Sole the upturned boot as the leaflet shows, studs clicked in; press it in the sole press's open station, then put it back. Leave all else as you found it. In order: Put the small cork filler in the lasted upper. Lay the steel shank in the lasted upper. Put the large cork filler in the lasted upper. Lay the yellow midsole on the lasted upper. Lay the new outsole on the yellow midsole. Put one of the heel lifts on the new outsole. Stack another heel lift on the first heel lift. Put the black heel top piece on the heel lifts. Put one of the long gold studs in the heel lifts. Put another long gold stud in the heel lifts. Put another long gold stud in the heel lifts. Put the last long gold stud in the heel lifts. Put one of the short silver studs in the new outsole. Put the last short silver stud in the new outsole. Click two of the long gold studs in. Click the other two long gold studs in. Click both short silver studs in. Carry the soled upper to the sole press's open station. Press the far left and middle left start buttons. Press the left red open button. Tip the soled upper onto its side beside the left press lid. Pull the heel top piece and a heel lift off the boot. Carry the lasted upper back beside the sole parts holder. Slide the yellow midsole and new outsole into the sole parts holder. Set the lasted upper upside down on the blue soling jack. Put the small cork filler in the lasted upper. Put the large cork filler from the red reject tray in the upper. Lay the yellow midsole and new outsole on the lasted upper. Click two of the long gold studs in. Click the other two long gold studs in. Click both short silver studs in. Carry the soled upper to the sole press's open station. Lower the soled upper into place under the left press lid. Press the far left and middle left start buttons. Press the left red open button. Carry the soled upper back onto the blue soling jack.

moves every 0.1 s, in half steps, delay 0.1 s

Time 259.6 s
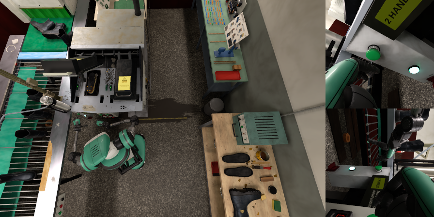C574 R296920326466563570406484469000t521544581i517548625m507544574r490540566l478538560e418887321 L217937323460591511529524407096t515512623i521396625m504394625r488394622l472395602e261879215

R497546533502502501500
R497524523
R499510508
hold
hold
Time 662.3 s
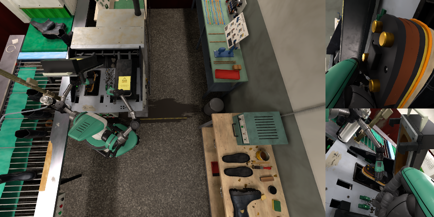C574 R368812374481597518405477523000t521544580i518547624m506544574r490540566l478539559e438811298 L255898453503580560400503502083t517503624i520405626m506404625r488408621l473408608e226837347

L503516493
L500512494
L500508494
L500508494
hold
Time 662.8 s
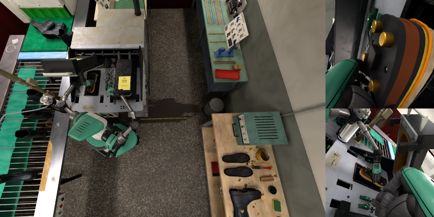C574 R368812374481597518405477523000t521544580i518547624m506544574r490540566l478539559e438811298 L255905453503580560400503502083t517503624i520405626m506404625r488408621l473408608e227839349

hold
L502488494
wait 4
L501488496
hold
hold
hold
L501496498501500498500t498470500i499514502m500510500r501504500
Lt499500500i500501500m500501500r500500501
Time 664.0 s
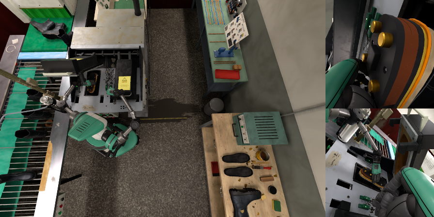C574 R368812374481597518405477523000t521544580i518547624m506544574r490540566l478539559e438811298 L255906453503580559400503502083t517503624i520405626m506404625r488408621l473408608e227839350

Lt500501500i500499500m500499500r500499500l500499500
L500496496t500501500i500499500m500498500r500497500l500498499
Lt499500500i500498500m500498500r500497499l500497499
Lt499501500i500497500m500497500r500496500l500496498
Lt499506499i500493499m499492500r500491500l499490495
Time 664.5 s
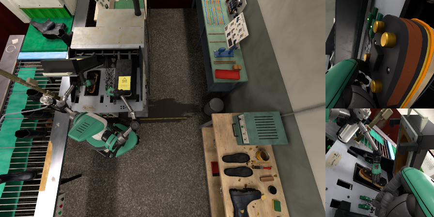C574 R368812374481597518405477523000t521544580i518547624m506544574r490540566l478539559e438811298 L255905453504580560400504501090t517507624i521402626m506402625r488406621l473408608e227839350

Lt498507499r500488500l499489495
Lt499504499m499495500
Li500499500m499498500
hold
Lr499499500
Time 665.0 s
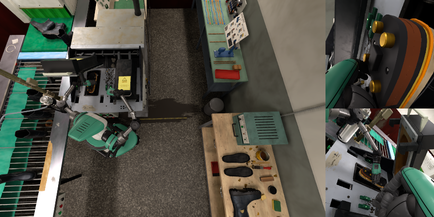C574 R368812374481597518405477523000t521544580i518547624m506544574r490540566l478539559e438811298 L255906453504580560400504502096t516513623i521395624m505394626r488394621l472397603e227839350

hold
Li501498499
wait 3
Li500497499
Li500496499
hold
Li500499500
Li500501500
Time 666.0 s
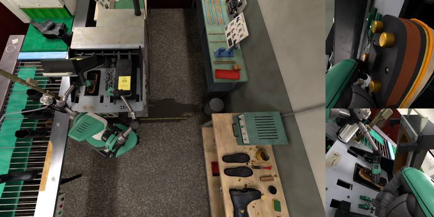C574 R368812374481597518405477523000t521544580i518547624m506544574r490540566l478539559e438811298 L255906453504580560400504501096t516513623i521393624m504394626r487393621l472397603e227839350

hold
hold
hold
Li500497499
Li500496499
hold
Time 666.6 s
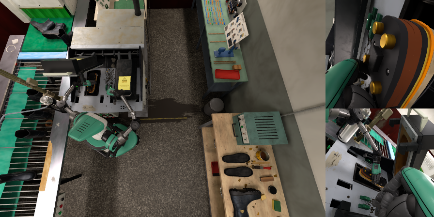C574 R368812374481597518405477523000t521544580i518547624m506544574r490540566l478539559e438811298 L255906453504580560400504502096t516513623i521397625m504394626r487393621l472397603e227839350

hold
Li500501500
Li500501500
hold
hold
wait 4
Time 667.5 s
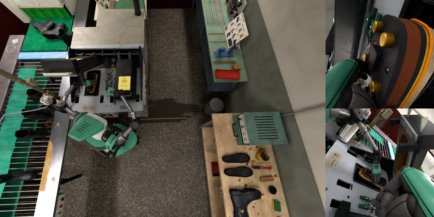C574 R368812374481597518405477523000t521544580i518547624m506544574r490540566l478539559e438811298 L255906453504580560400504502096t516512623i521394624m504394626r487393621l472397603e227839350

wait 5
L499502502
hold
hold
L498500499
hold
hold
L500470500
L500440500
